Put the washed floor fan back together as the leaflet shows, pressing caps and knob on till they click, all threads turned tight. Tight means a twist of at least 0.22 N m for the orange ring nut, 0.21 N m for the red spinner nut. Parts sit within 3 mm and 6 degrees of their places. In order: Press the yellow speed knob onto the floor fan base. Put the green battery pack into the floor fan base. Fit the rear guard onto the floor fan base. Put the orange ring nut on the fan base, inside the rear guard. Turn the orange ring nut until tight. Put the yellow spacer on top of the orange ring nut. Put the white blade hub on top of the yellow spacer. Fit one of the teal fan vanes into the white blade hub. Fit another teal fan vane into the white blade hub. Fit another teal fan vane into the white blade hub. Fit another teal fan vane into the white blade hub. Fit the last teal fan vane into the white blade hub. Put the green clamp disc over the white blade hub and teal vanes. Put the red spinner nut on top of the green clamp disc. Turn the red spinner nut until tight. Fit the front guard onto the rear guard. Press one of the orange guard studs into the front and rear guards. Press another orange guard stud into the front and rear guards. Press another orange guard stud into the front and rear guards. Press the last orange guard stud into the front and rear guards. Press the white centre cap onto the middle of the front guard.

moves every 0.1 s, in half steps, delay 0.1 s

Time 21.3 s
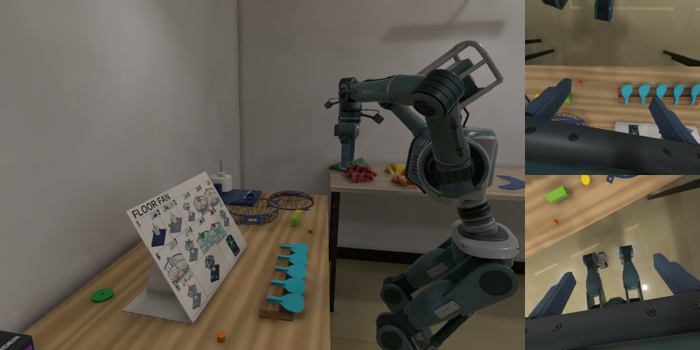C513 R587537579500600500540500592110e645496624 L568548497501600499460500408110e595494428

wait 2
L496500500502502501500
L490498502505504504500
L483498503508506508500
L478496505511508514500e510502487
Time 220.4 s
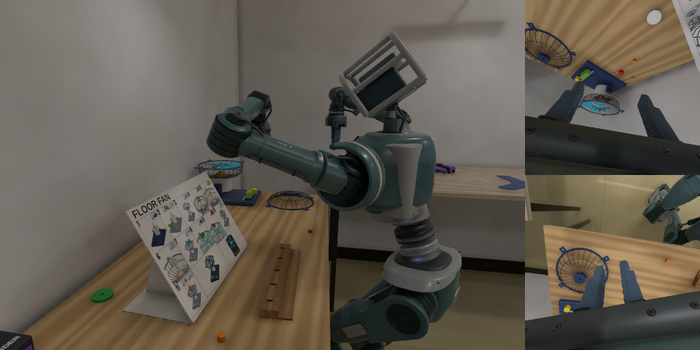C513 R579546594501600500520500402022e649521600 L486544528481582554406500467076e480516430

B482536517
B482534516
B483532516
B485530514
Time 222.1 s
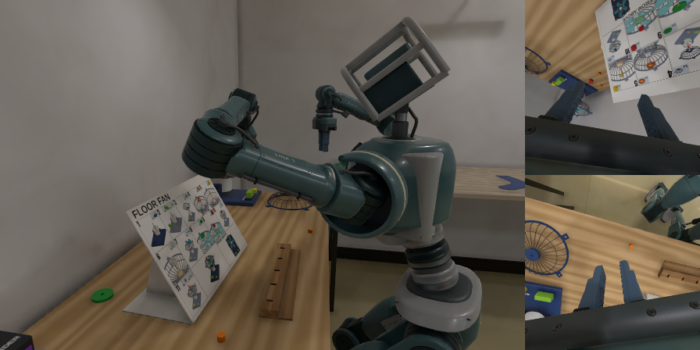C513 R560546558501600500530500404022e628521569 L474544483476582552409500458076e479516382

L479504488488424488500
L478504486487408485500e512450562
L479504484489402484500e516452568
L479502482492402483500e513464565
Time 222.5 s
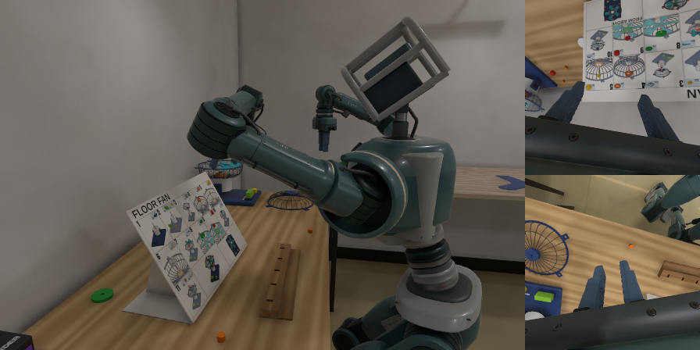C513 R560546558501600500530500404022e628521569 L470545481461588528443500418076e480508392

L479504482497400481500e511476559
L482504486502400481500e509484554
L484504486504400482500e506492546
L486504487505402483500e503498538
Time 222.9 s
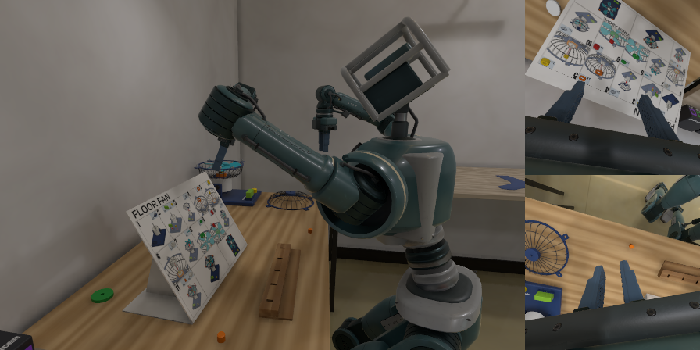C513 R560546558501600500530500404022e627521569 L465546477467594493523501403076e483502407

L483504488508402486500e501502527
L483504490509402489500e498506519
L481504489513400490500e496506509
L480504491514400493500e496506500
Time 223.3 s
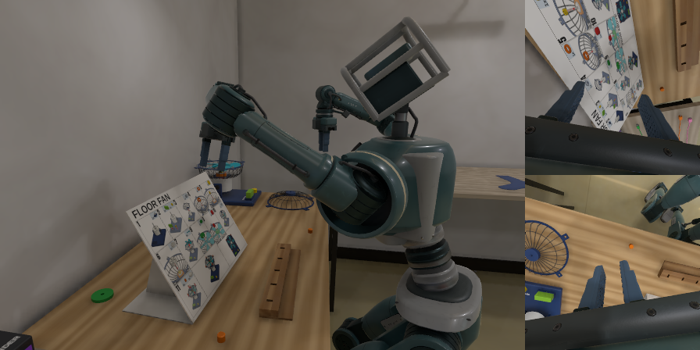C513 R560546558501600500530500404022e628521569 L462546475485597481577500436076e483503411

L478502490512400497500e496504494
L474504489512400499500e496504489
L471504487511400500500e496504485
L467504485508400501500e498502486
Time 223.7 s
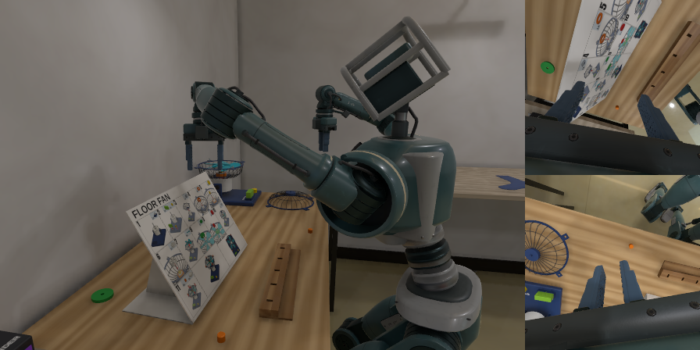C513 R560546558501600500530500404022e628521569 L457547473501599486600500506076e482504410

L464504482504400502500
L459506475500398500500
L451508467496400494500
L444508460492400488500
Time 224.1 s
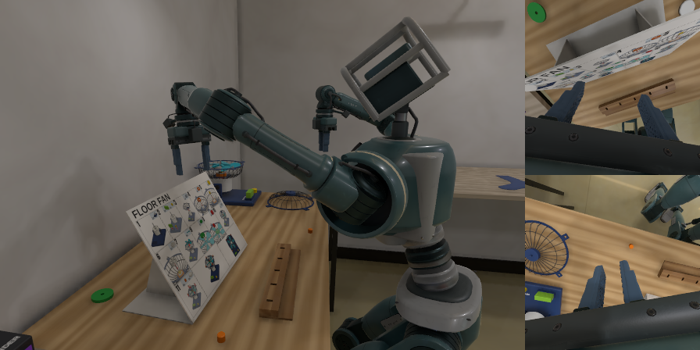C513 R560546558501600500530500404022e628521569 L449548469508599493569500573076e481504407

L441508456494400484500
L442510459497402481500
L440508458500402480500
L435508458502402481500
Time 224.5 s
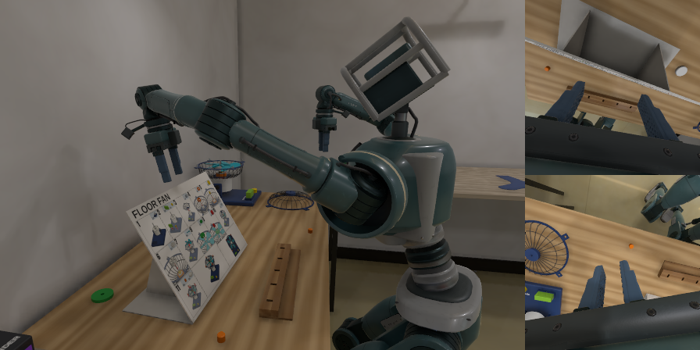C513 R560546558501600500530500404022e628521569 L437550460523597501500499600076e478510408

L435508460506402481500
L432510461512402483500
L429508462513402486500
L427508461514400489500
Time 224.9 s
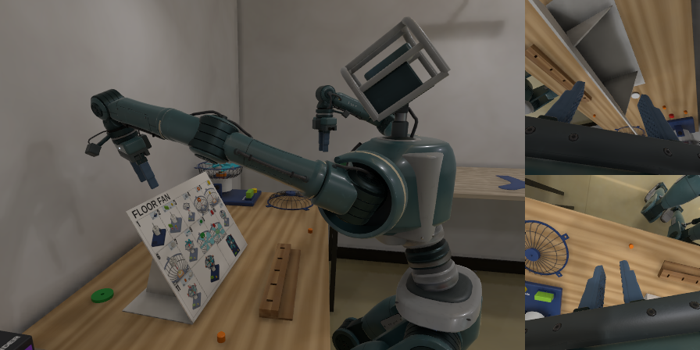C513 R560546558501600500530500404022e628521569 L423552451527593525433500574076e475517407

L426510460517400492500
L424514460518402495500
L423534457518402499500
L426556459517408501500
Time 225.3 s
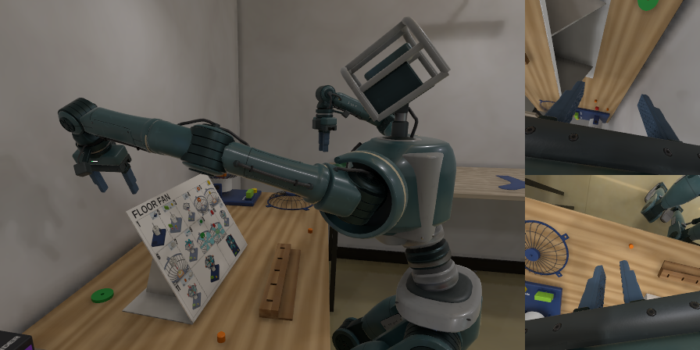C513 R560546558501600500530500404022e628521569 L406554443504587549400500508076e475520393

L446578469514434504500
L468592484507462503500
L485598494502482501500
L495594498
